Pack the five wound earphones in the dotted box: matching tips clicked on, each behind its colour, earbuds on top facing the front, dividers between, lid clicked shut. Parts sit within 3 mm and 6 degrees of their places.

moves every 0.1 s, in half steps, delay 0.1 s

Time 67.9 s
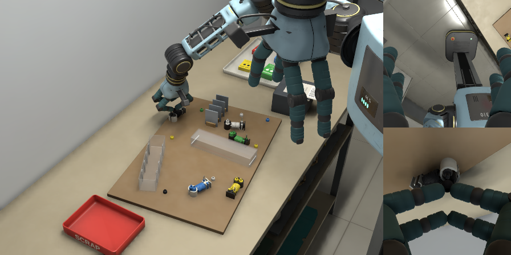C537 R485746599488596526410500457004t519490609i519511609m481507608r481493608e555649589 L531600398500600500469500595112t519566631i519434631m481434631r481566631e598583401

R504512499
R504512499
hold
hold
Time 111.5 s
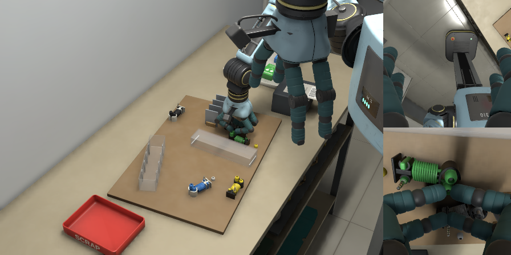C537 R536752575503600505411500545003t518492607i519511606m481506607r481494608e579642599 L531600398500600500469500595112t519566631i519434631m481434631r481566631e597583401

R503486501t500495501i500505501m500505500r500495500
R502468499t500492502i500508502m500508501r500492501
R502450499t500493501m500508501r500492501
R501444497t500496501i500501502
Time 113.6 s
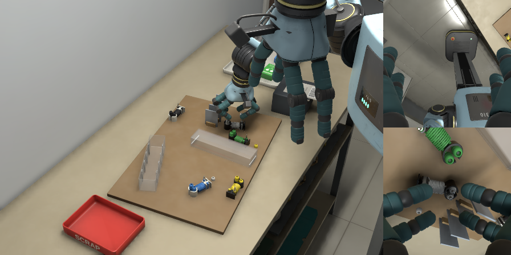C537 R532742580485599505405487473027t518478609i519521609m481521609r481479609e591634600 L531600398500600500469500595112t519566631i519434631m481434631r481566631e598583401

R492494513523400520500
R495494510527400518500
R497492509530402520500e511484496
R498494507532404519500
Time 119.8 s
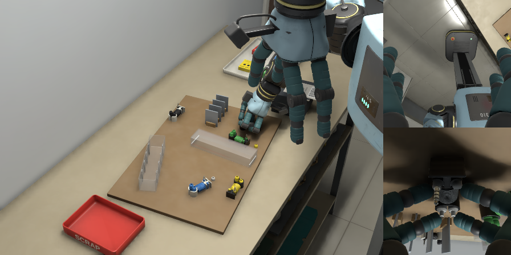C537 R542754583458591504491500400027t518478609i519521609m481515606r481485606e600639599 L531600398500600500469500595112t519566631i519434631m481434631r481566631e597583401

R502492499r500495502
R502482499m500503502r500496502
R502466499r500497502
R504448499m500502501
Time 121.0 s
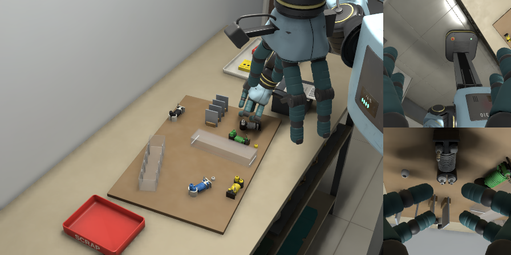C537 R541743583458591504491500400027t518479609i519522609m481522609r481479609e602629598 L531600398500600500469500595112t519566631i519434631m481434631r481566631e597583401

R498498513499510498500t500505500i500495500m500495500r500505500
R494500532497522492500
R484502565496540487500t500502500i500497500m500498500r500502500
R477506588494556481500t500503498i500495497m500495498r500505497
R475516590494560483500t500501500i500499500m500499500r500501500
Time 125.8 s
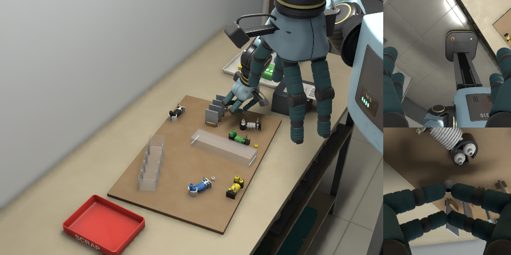C537 R538746594484596524418500443005t518491609i519511608m481507609r481493609e589631599 L531600398500600500469500595112t519566631i519434631m481434631r481566631e598583401

R508498478503530501500
R504498488
hold
hold
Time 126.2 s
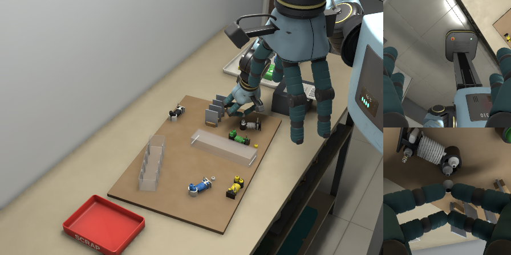C537 R539746591488595527409500458005t518491609i519511608m481507609r481493609e587633599 L531600398500600500469500595112t519566631i519434631m481434631r481566631e598583401

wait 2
R503502497
R505506496498500501500
R505512496
R503514497
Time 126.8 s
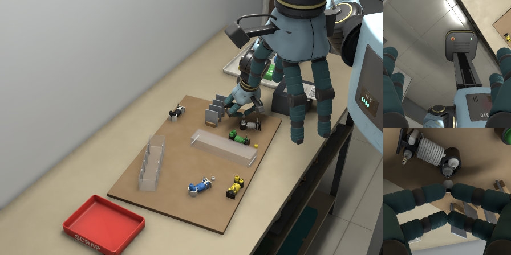C537 R539746590488595527409500458005t518491609i519511608m481507609r481493609e587633599 L531600398500600500469500595112t519566631i519434631m481434631r481566631e598583401

R504514499
R504512499
hold
hold
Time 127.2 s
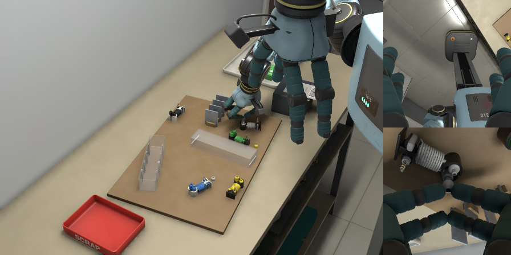C537 R539749590487596526409500458005t518491609i519511608m481507609r481493609e585634600 L531600398500600500469500595112t519566631i519434631m481434631r481566631e598583401

hold
hold
Rt500503499i500496498m500497498r500503498
R502502499t500504498i500493497m500494496r500506496
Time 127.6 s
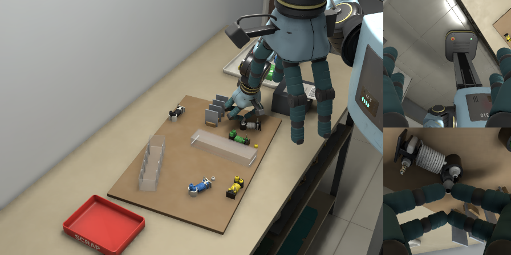C537 R540749590488596526409500458004t518491609i519511608m481507609r481493609e585635599 L531600398500600500469500595112t519566631i519434631m481434631r481566631e598582401

R502508499t500505497i500492495m500493495r500507495
R502514499t500506496i500491494m500492494r500507494
R502518499r500507494e489518499
R500520500
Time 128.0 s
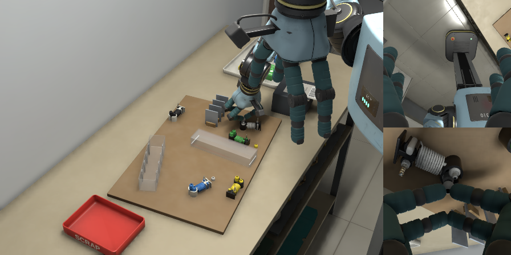C537 R540750590488596526409500458002t518492608i519510607m481506608r481495608e585635600 L531600398500600500469500595112t519566631i519434631m481434631r481566631e598582401

R501518502
hold
hold
hold
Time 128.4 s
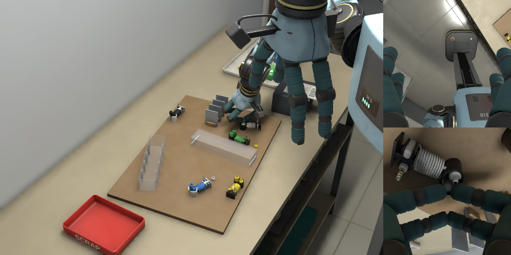C537 R540751590488596526409499458002t518492607i519511606m481506608r481495607e584636600 L531600398500600500469500595112t519566631i519434631m481434631r481566631e598583401

R502508499t500504499i500493498m500495496r500505496
R502504499t500501500i500498500m500498499r500502499
R502498499t500499500i500501500m500501500r500499500
R500488500t500497500i500503500m500503500r500497500
R498476494503504501500t500495500i500505500m500505500r500495500
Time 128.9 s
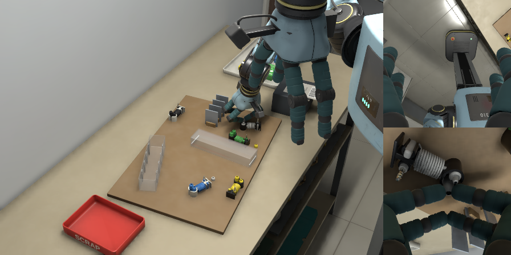C537 R540751590488596526409500458005t518491607i519512607m481507608r481493608e584636600 L531600398500600500469500595112t519566631i519434631m481434631r481566631e598583401

R496464482501508502500t500492501i500508501m500508500r500491500
R487462454496522501500t500494502i500505502m500508501r500492501
R475468426492536503500i500501502
R466482398490552501500
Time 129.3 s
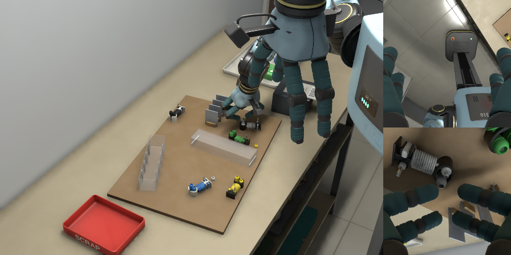C537 R538746586489596526407499465019t518484608i519518608m481514609r481486608e586635600 L531600398500600500469500595112t519566631i519434631m481434631r481566631e598583401

R457492377488562502500
R453498366487566500500
R453500360489568499500
R454500357491568499500
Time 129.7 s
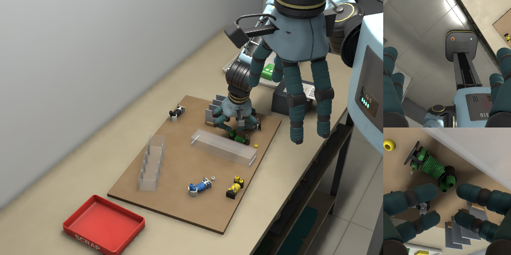C537 R531745568496597522400497497018t518483609i519517609m481516609r481484609e576641598 L531600398500600500469500595112t519566631i519434631m481434631r481566631e597583401

R454498357492570501500
R454498355494570500500
R455500359493568498500e392542429
R461512376495558497500
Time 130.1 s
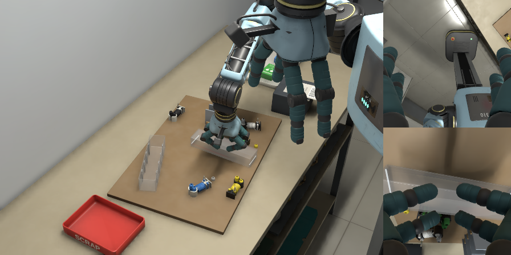C537 R524745545504598518406498534018t518483609i519517609m481516609r481484609e559650592 L531600398500600500469500595112t519566631i519434631m481434631r481566631e598583401

R469522401497546499500
R482530434497530499500
R492530463498516501500
R499522484
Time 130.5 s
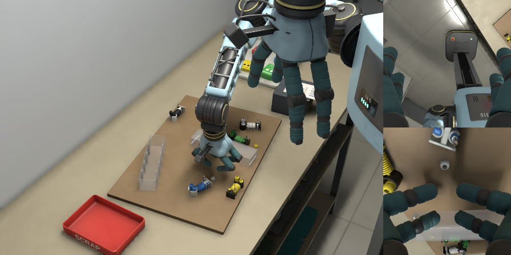C537 R519749530510598515417500556018t518483609i519517609m481516609r481484609e545656581 L531600398500600500469500595112t519566631i519434631m481434631r481566631e598583401

hold
hold
hold
hold
R502506499
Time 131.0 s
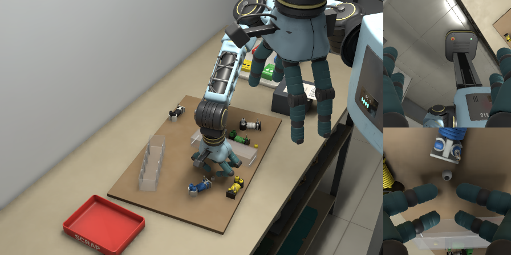C537 R519751529510598514418500558018t518483609i519517609m481516609r481484609e544657579 L531600398500600500469500595112t519566631i519434631m481434631r481566631e598583401

R502512499
R504522499
R504526499500502500500
R504526501
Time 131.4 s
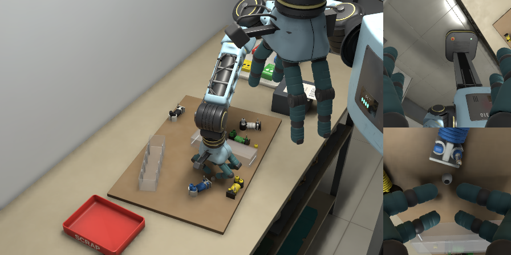C537 R519753529510598514418500557018t518483609i519517609m481516609r481484609e543658578 L531600398500600500469500595112t519566631i519434631m481434631r481566631e598583401

R503520501
R502512499
hold
hold
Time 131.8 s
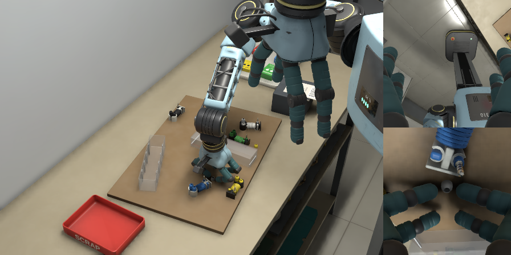C537 R519757529510598514419500558017t518483609i519517609m481516609r481484609e543660577 L531600398500600500469500595112t519566631i519434631m481434631r481566631e598583401

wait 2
Rt500505500i500496500m500495500r500505500
hold
Rm500495500
Rt500504500i500496501m500495500r500505500
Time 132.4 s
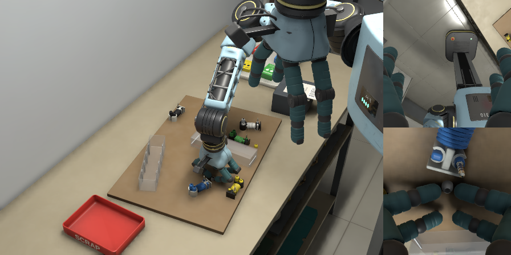C537 R519757529510599514419500558011t518487609i519514608m481513609r481488609e543660577 L531600398500600500469500595112t519566631i519434631m481434631r481566631e598583401

Rt500504500i500496501m500495500r500505500
Rt500504501i500496501m500495500
Rt500499500i500501500m500495500r500505500
Rt500500499i500499499m500499499r500501499
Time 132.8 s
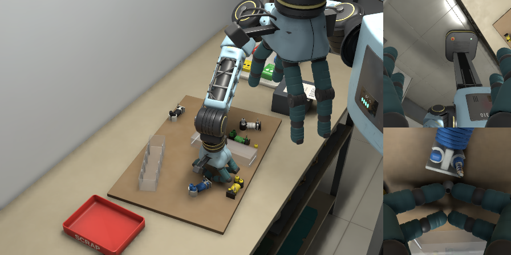C537 R519756529510599514419500558005t518491609i519512609m481507609r481492609e543660577 L531600398500600500469500595112t519566631i519434631m481434631r481566631e598583401

Rt500501499i500498499
Rm500499498r500501498
R502498499r500501499
R502492499
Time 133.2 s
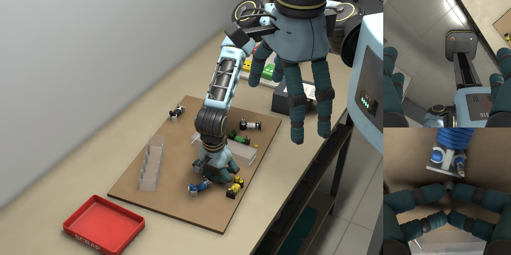C537 R519757529510599514419500558005t518491609i519512608m481507608r481493608e543660577 L531600398500600500469500595112t519566631i519434631m481434631r481566631e598583401

R502478499
R502458499
R507444508500498500500
R512438523500496500500
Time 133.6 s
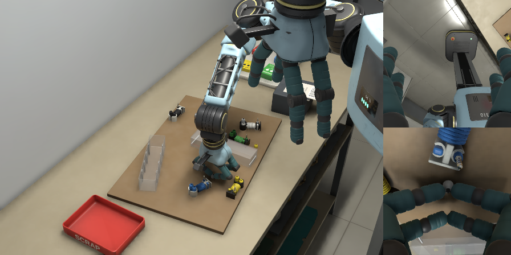C537 R519753529510599514419500558005t518491609i519512609m481507608r481493608e543659578 L531600398500600500469500595112t519566631i519434631m481434631r481566631e598583401

R523448551500490500500
R536464583500486500500
R547480609500482500500
R555490627500478500500
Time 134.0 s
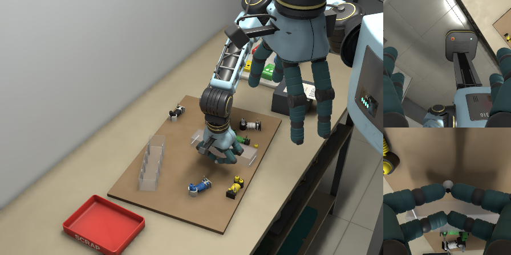C537 R522745537509599514416500554005t518491609i519512609m481507608r481493608e550654585 L531600398500600500469500595112t519566631i519434631m481434631r481566631e598583401

R558496635502476499500
R561498638502476499500
R561498638502476499500e608450540
R561498640502476499500e610450533
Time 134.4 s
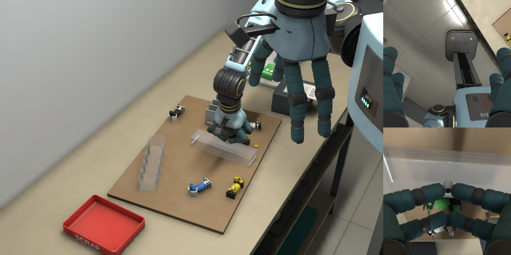C537 R531745559507599515409500542005t518491609i519512609m481507608r481493608e566646595 L531600398500600500469500595112t519566631i519434631m481434631r481566631e598583401

R558500635502476499500
R555502627502478499500
R548506606502482499500
R535508579502486499500
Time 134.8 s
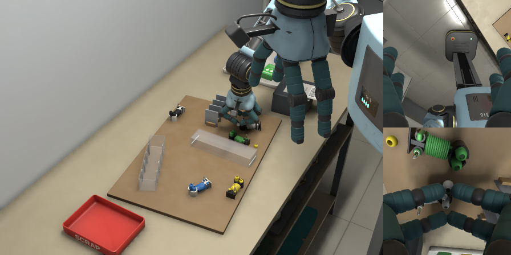C537 R539745580505599516405500531005t518491609i519512609m481507608r481493608e582638599 L531600398500600500469500595112t519566631i519434631m481434631r481566631e598583401

R522506547
R512504523
hold
hold
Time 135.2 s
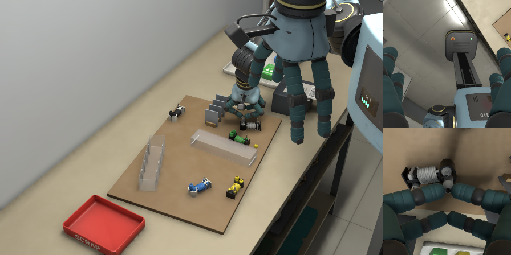C537 R543746588505598517403500526005t518491609i519512609m481507608r481493608e587635600 L531600398500600500469500595112t519566631i519434631m481434631r481566631e598583401

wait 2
R502502493
R503506489
R503512491
R502514493
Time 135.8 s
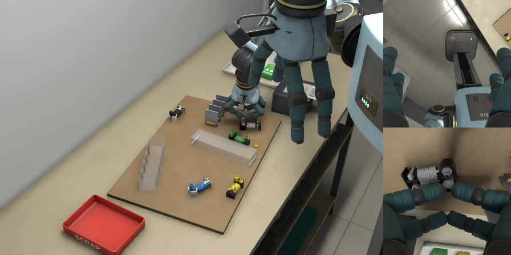C537 R543747588505598517403500526005t518491609i519512609m481507608r481493608e587635600 L531600398500600500469500595112t519566631i519434631m481434631r481566631e598583401

R503514497
R503512497
R504508499
hold
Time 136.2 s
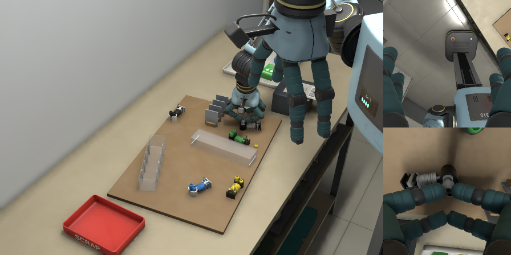C537 R543749587504598517403500526005t518491609i519512609m481507608r481493608e585636600 L531600398500600500469500595112t519566631i519434631m481434631r481566631e598583401

hold
hold
Rt500502499i500497499m500498499r500502499
R502502499t500504497i500494497m500495497r500505497
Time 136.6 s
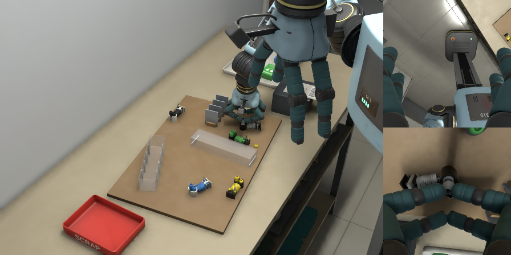C537 R543750587504598517403500526005t518491609i519512608m481507608r481493608e584637600 L531600398500600500469500595112t519566631i519434631m481434631r481566631e598583401

R502508499t500506495i500491494m500492494r500508494
R502514499i500491494r500508494
R502518499
R502520499t500505498
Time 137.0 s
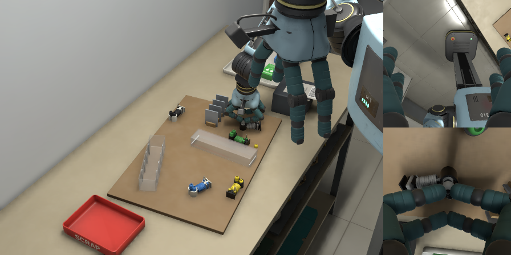C537 R543750587504598517403500526002t518492607i519510607m481506608r481494607e584637600 L531600398500600500469500595112t519566631i519434631m481434631r481566631e598583401

R502518499i500492496
R503514501500500500500
hold
hold
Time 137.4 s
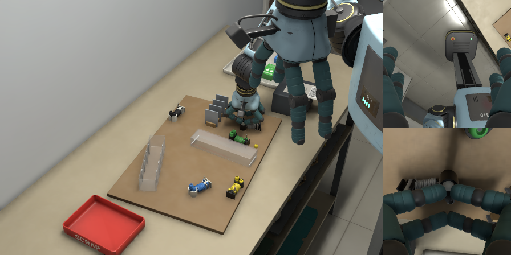C537 R543752587504599516403500526003t518492607i519511607m481506607r481495607e583638599 L531600398500600500469500595112t519566631i519434631m481434631r481566631e598583401

hold
R503506501t500504498i500494497m500494496r500505496
R503504501t500501500i500498500m500498499r500502499
R503496501t500499500i500501500m500501500r500499500
R503486501t500497500i500503500m500503500r500497500
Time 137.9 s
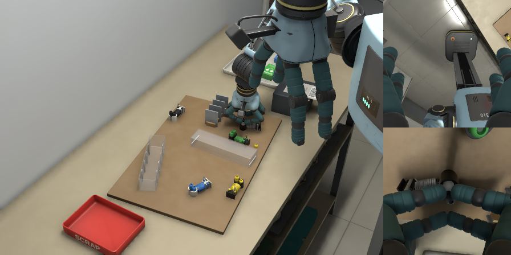C537 R543752587504599516403500526003t518492607i519511607m481506608r481494607e583638600 L531600398500600500469500595112t519566631i519434631m481434631r481566631e598583401

R502468499t500495500i500505500m500505499r500495499
R502452499t500492501i500507501m500509500r500492500e534482501
R502446499t500494502i500504502m500508501r500492501e540482501
R503450497t500497502i500501502
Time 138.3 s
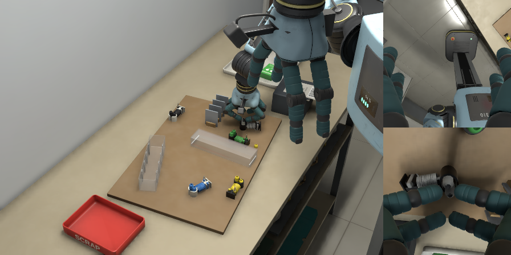C537 R543748587504599516403500526013t518487607i519516607m481511608r481490607e586636600 L531600398500600500469500595112t519566631i519434631m481434631r481566631e598583401

R503466497
R502482499
hold
hold
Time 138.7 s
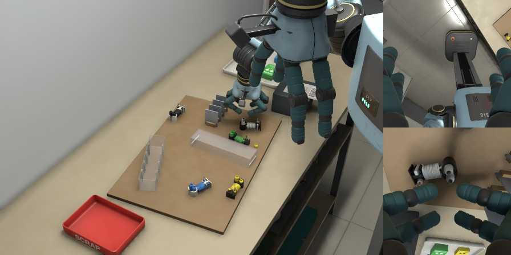C537 R543742587504599517403500526017t518484609i519517609m481516609r481484608e590634600 L531600398500600500469500595112t519566631i519434631m481434631r481566631e598583401

hold
hold
R496498489497488499500t500494500i500506500m500507500r500493500
R491498478497474497500t500484506i500516507m500517507r500483507
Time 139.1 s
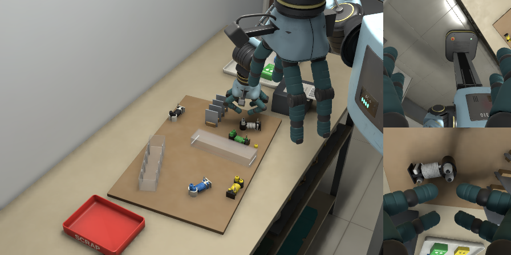C537 R543742587504599517403500526017t518484609i519517609m481516609r481484608e590634600 L531600398500600500469500595112t519566631i519434631m481434631r481566631e598583401

R477498457492450494500t500479514i500519513m500520513r500480513
R466500437489430493500
R457500422485412492500t500490507i500511508m500511508r500489508
R454498414485404492500r500494504
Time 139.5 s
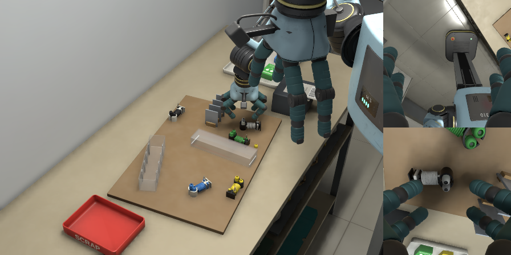C537 R540742582504599514400503505053t518464621i519533619m481534619r481466619e587635600 L531600398500600500469500595112t519566631i519434631m481434631r481566631e598583401

R451498411484398495500
R451498411484398497500
R451498411485398499500
R455498416487404498500
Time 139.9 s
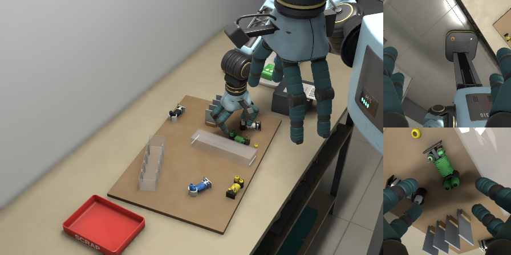C537 R532742568502600507412505452062t518460622i519539623m481539622r481460623e579638599 L531600398500600500469500595112t519566631i519434631m481434631r481566631e598583401

R464498430489422499500
R474498448492442501500
R485498469494466502500
R495498485
